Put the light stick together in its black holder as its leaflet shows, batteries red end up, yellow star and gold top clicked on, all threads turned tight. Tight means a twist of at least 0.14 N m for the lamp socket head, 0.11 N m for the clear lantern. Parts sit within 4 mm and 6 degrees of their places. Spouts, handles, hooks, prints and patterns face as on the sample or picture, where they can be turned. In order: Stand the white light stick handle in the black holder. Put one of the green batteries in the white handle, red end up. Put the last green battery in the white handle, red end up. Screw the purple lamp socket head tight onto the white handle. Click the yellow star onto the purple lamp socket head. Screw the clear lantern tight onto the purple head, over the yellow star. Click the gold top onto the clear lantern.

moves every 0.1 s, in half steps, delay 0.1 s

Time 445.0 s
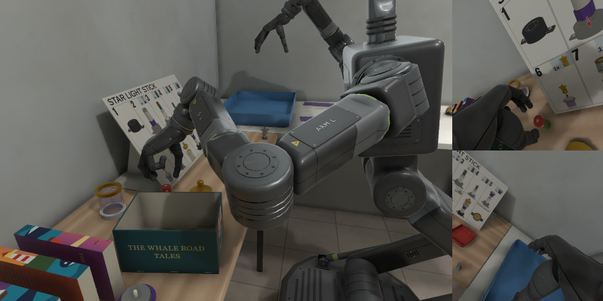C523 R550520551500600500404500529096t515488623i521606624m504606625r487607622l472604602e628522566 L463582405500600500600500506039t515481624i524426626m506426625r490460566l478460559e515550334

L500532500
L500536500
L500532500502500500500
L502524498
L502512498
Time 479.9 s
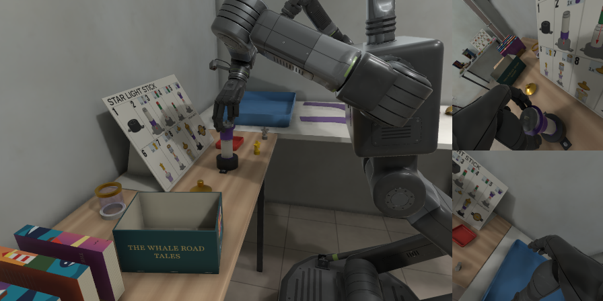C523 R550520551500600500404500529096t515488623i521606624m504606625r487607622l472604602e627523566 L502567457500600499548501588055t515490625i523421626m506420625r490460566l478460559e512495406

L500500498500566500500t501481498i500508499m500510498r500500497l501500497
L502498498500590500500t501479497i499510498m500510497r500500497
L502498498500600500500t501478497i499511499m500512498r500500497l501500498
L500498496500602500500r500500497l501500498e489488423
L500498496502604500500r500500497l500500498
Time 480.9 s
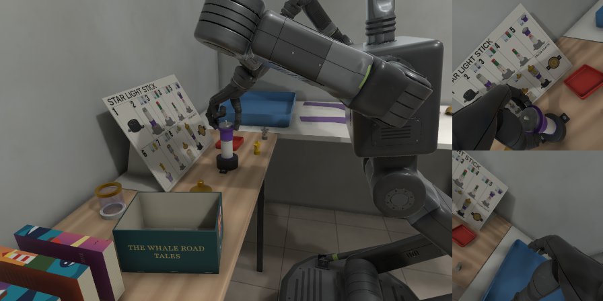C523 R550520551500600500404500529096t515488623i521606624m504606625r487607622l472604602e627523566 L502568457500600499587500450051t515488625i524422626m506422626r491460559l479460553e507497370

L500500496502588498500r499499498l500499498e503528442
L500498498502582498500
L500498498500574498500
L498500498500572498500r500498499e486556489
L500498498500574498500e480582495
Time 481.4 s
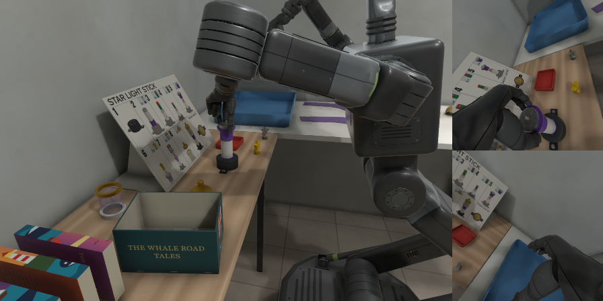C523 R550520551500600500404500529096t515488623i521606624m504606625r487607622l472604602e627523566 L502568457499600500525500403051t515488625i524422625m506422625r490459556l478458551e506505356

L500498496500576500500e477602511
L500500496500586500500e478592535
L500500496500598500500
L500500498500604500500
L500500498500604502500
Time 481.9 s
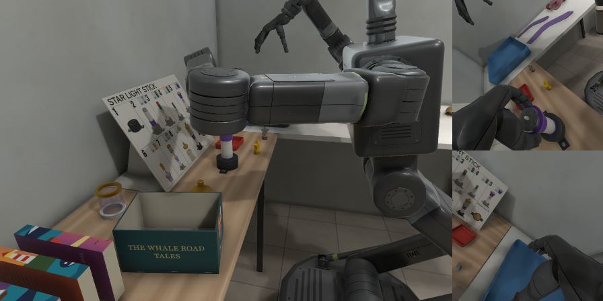C523 R550520551500600500404500529096t515488623i521606624m504606625r487607622l472604602e627523566 L502568457500600500452500413051t515488625i524422625m506422625r490457556l478458551e501527362

L500500498500606502500e492506598
L500500498500604502500e498486600
L500498496500602502500
L502500496498602502500e512474595
L502500498498606502500e520444589
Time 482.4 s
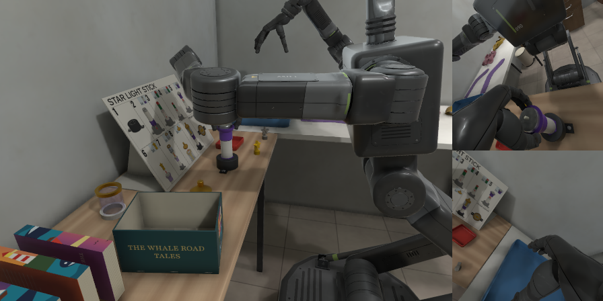C523 R550520551500600500404500529096t515488623i521606624m504606625r487607622l472604602e627523566 L502568457501600501401501488051t515488625i524422625m506422625r490457556l478458551e500528385

L500498498500600502500e523430579
L500498498500582502500e521444561
L498498496500560502500t500483498i499508499m500508498e516466541
L500498496500536502500t500494500i500503500m500503500
L500498496500516500500t500501500i500499500m500499500
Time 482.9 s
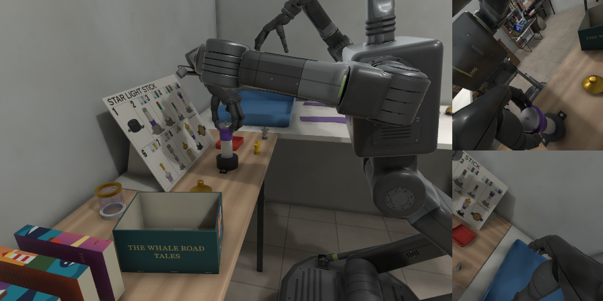C523 R550520551500600500404500529096t515488623i521606624m504606625r487607622l472604602e627523566 L502568457500600500422500563051t515488625i524422625m506422625r490457556l478458551e504515403

L502500498500506500500t500501500i500499500m500499500
Lt500501500i500498500m500498500e504492504
L500498498t500502500i500498500m500498500
Lt500505500i500494500m500494500r500501501l500501501
Lt500503500m500494500r500501502
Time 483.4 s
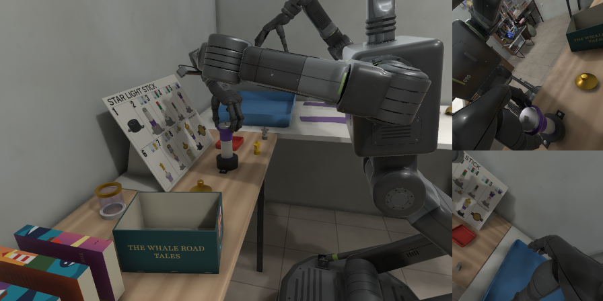C523 R550520551500600500404500529096t515488623i521606624m504606625r487607622l472604602e627523566 L502568457500600500428500569056t515491625i524419625m506419626r490457556l478458551e505514404

Lt500501500m500497500r500501505l500501504
L502498498500496500500t500499500r500501504
L502498498500478500500r500501507l501501506
L502498498500456500500r500501505
L500498496500430500500r500501504l501501504e488504459
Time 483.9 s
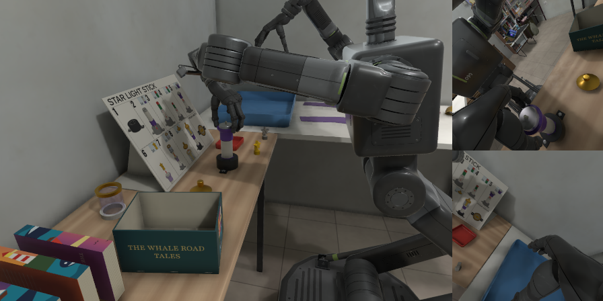C523 R550520551500600500404500529096t515488623i521606624m504606625r487607622l472604602e627523566 L502568457500600500423500564063t515493625i524414625m506414626r490459562l478460556e505514403

L500498496500406500500r500500502
L500498496502398500500e483498419
L502498496502394500500
L502496498500394500500e496484402
L502496498500394500500
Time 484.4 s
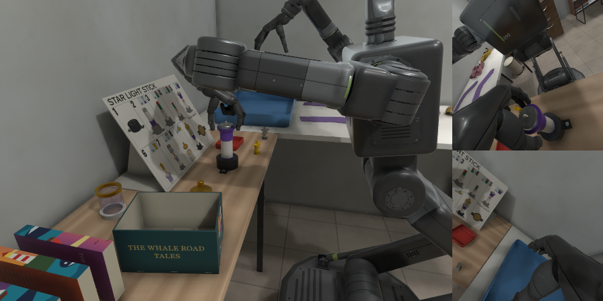C523 R550520551500600500404500529096t515488623i521606624m504606625r487607622l472604602e627523566 L502568457500600500401500489063t515493625i524414625m506414626r490460566l479461560e501515386

L502496498502396500500e510472406
L502498498502394500500
Re500500500 L502498498502394502500e529440431
L502498498502398502500e538414458
L502496498502402500500
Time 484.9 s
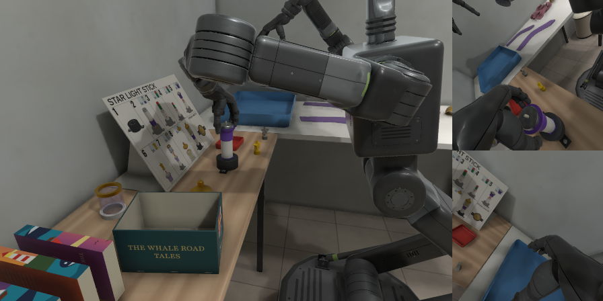C523 R550520551500600500404500529096t515488623i521606624m504606625r487607622l472604602e627523566 L502568457500600499445499416063t515493625i524414625m506414626r490460566l479461560e504505364

L504496500502410500500e567366531
L502498498502430500500
L500496498502454500500
L500498498500470500500
L500498496500478500500
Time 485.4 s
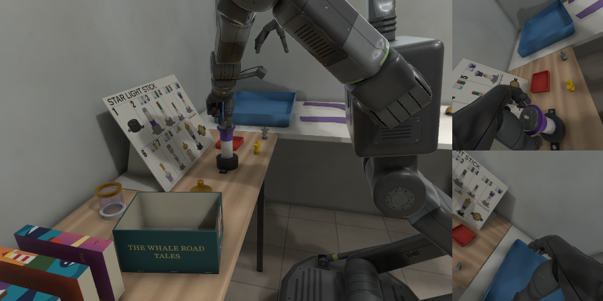C523 R550520551500600500404500529096t515488623i521606624m504606625r487607622l472604602e627523566 L502568457500600500522500402063t515493625i524414625m506414626r490460566l479461560e520476370

L500498496500478500500
L502498496500478500500e536466542
L502498498500478502500e523480527
L502498498500478500500e515488519
L500498498500476500500e513490517
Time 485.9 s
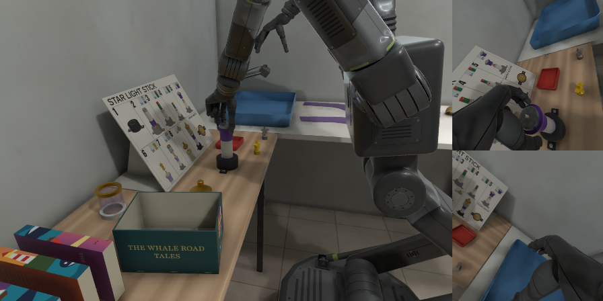C523 R550520551500600500404500529096t515488623i521606624m504606625r487607622l472604602e627523566 L502568457500600500541500409063t515493625i524414625m506414626r490460566l479461560e529466380

L500498498500466500500e496504500
L502498500500444500500e467528481
L500498500502426500500e453542484
L498496500502410500500e450548508
L498498498500400500500e450554534
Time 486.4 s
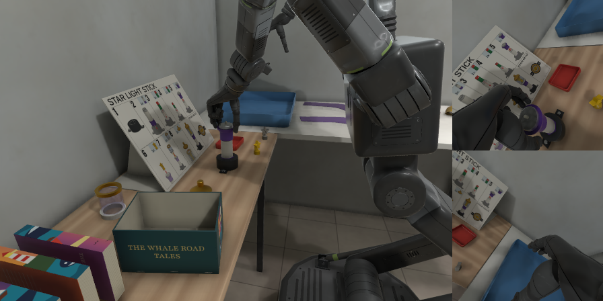C523 R550520551500600500404500529096t515488623i521606624m504606625r487607622l472604602e627523566 L502568457500600500575500434063t515493625i524414625m506414626r490460566l479461560e525470379

L500498498500396500500e450566552
L502500498498394500500e453570564
L502500496498394500500
L502500496498396500500
L502498496498394500500
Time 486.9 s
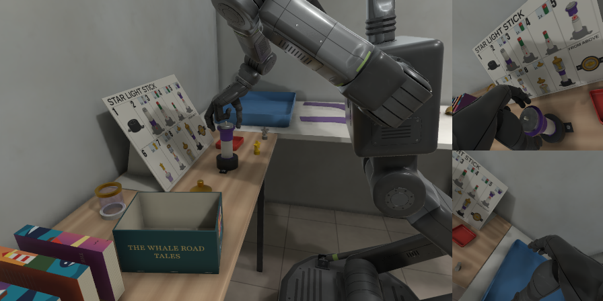C523 R550520551500600500404500529096t515488623i521606624m504606625r487607622l472604602e627523566 L502568457500600500598500521063t515493625i524414625m506414626r490460566l479461560e514485392

L502498498500396500500t500499500i500502500m500502500e497538564
L502500498500414500500t500496500i500505500m500505500e480560541
L502500496500436500500m500505500e479556525
L500500496500464500500t500496500i500505500m500505500
L500498498500490500500t500496500i500505500m500506500
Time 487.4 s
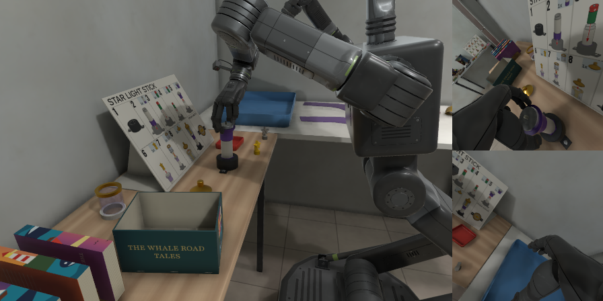C523 R550520551500600500404500529096t515488623i521606624m504606625r487607622l472604602e627523566 L502568457500600500550500586056t515490625i524418625m506418626r490460566l479461560e512495405

L502498498500504500500t500501500i500505500m500501500
L502498498500508500500t500498500i500501500m500502499
L500498498500522500500t500489499i499504499m500505498r500500498l500499498e506486498
L500498498500542500500t501480498i499507499m500508498r500500497l500500497
L502498498502566500500t501478497i499509499m500509498r500500497l501500497e501476470
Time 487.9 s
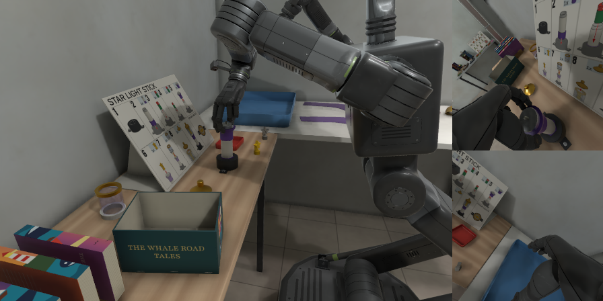C523 R550520551500600500404500529096t515488623i521606624m504606625r487607622l472604602e627523566 L502568457500600499552500585053t515489625i524421625m506421625r490460566l479461559e512495405

L502498496502588500500t500478497i499511499m500511498r500500497l501499497
L502498496500600500500r500500497l501499498e483496431
L500498498500604500500r500500497l500500498
L500498498500602500500r500500497l500500498e484504413
L502498496500604500500
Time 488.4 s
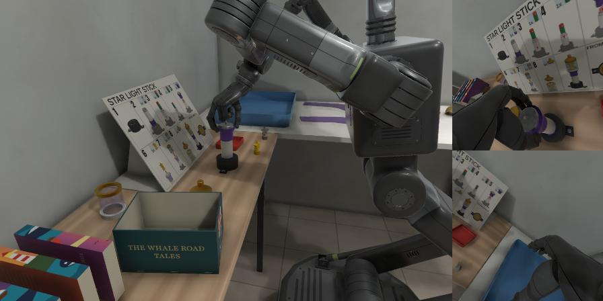C523 R550520551500600500404500529096t515488623i521606624m504606625r487607622l472604602e627523566 L502568457500600500597500523051t515488625i524422626m506421625r490460561l479460555e509492391

L502498496500604500500r500499497l500499498e490514399
L502498496502604500500
L500498496502598500500
L500500496500592498500r499499499l500499499e499530426
L500500498500586498500
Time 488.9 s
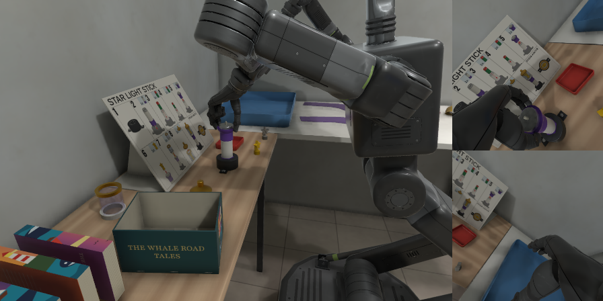C523 R550520551500600500404500529096t515488623i521606624m504606625r487607622l472604602e627523566 L502568457499600500576500435051t515488625i524422626m506421626r491459557l479459552e507497366

L500498498500578498500
L500498498502572498500r500498499
L500498498502572498500e487556483
L498498498500572498500e478586493
L498498496500576500500e476606509
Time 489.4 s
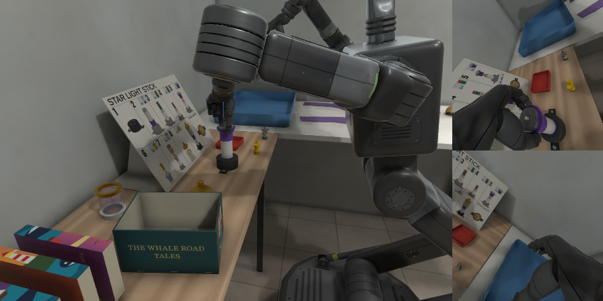C523 R550520551500600500404500529096t515488623i521606624m504606625r487607622l472604602e627523566 L502568457499600500514500401051t515488625i524422626m506421626r490457556l478458551e506507356

L500500496500584500500
L500500496500596500500
L500500498498602500500
L500500498500602500500
L500500498500602502500
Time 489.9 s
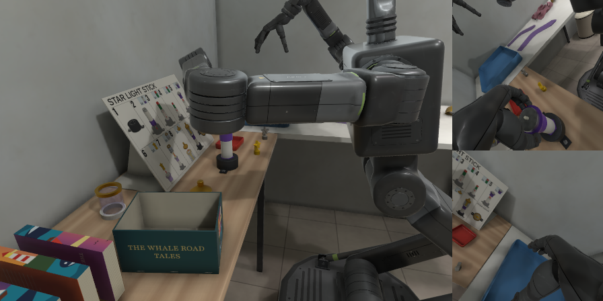C523 R550520551500600500404500529096t515488623i521606624m504606625r487607622l472604602e627523566 L502568457500600500438500421051t515488625i524422626m506421625r490457556l478458551e500527365

L500500498500602502500e496490600
L502500498498604502500
L500498498498606502500e512482599
L500500498500604502500e516460591
L500500498500600504500t498479496e522432581
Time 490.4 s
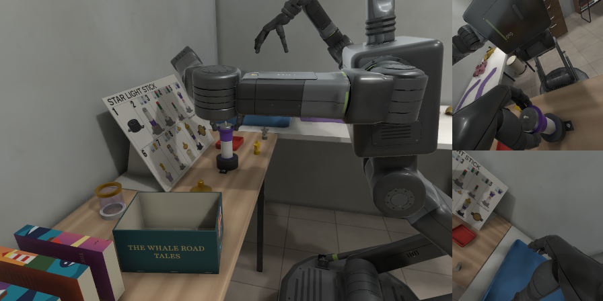C523 R550520551500600500404500529096t515488623i521606624m504606625r487607622l472604602e627523566 L502569457501600501400501505051t516488625i524422626m506421626r490457556l478458551e500527390

L500498496498586504500e523440563
L498498496498566502500e520460545
L498498496500540502500t491480496i500512498
Lt487480496
hold
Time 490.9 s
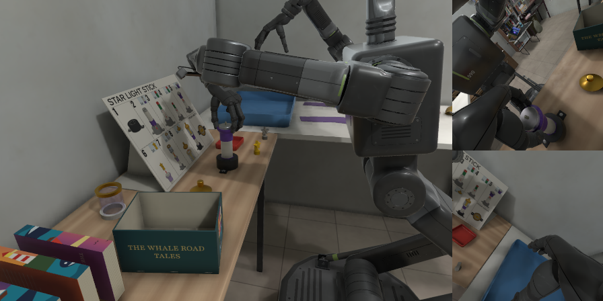C523 R550520551500600500404500529096t515488623i521606624m504606625r487607622l472604602e627523566 L502569457501600500424501565050t523486624i523421626m504422626r490457556l478458551e504516403

Lt485480496
Lt488483497i501511498m501509498
Lt495493499i500504499m501504499
L500498498500502502500t501500500i499500500m501500500
Lt501501500i499499500m500499500
L500496496t501502500i500498500m500498500
L500496496500500500500t500502500i500498500m500498500
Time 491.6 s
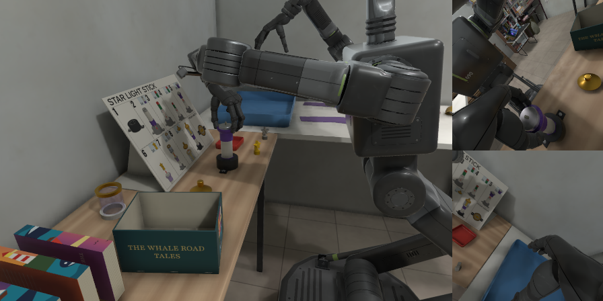C523 R550520551500600500404500529096t515488623i521606624m504606625r487607622l472604602e627523566 L502569457500600500425500566054t522488624i523419625m504420626r490457556l478458551e505516404

L500494498500498500500t499504500i500496500m500495500
L500486498t496507500i500493500m502490500r500500503l500502504
L502472498t495505500m502493500r500502506l500501503e508472502
L504452498t495503500i501497500r500503507l501502506e516446505
L508434502r500501504l501501504e523432515
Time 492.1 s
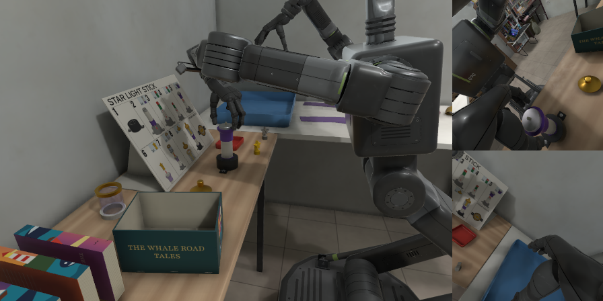C523 R550520551500600500404500529096t515488623i521606624m504606625r487607622l472604602e627523566 L502565457501600500424501565068t518495624i523412625m506411626r490458560l478460554e505513403

L529456521t498500500r500500502l501501504
L554500544500498500500r500500502l500500502e508518538
L570536557500498500500t499500500e502554544
L573548559500496500500t499498500i500502500m501502500r500501502l500500501e508552548
L574550557t499492500i500507500m501507500e516542551
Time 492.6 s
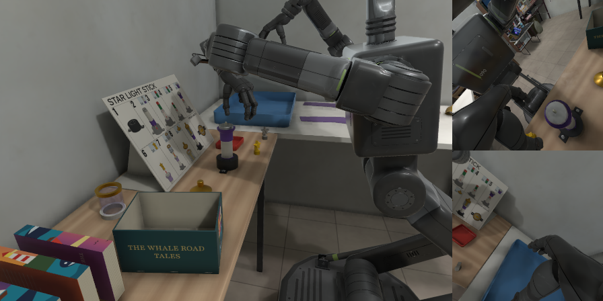C523 R550520551500600500404500529096t515488623i521606624m504606625r487607622l472604602e627523566 L514562467500600499424501565069t516495624i524412625m506411626r490459565l479461559e509510410

L572552555t500488500i500512500m500512500
L560556545502498500500t500488500i500512500m500512500e516552547
L541558532t500490500i500512500m500513500e513552535
L523550515t500491500i500505500m500506500e507542520
L510536504t500498500i500505500m500505500e504526510
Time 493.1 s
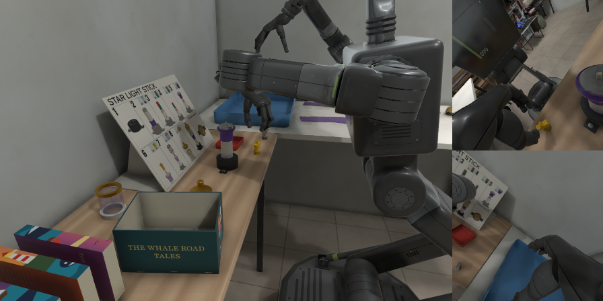C523 R550520551500600500404500529096t515488623i521606624m504606625r487607622l472604602e627523566 L529578480500600500422500563037t515480624i524428625m506428626r490460566l479461560e512522422

L502520498t500497500
Lt500498499m500503499
Lt500499500m500501500
Lt500499500
hold
L502508498500498500500
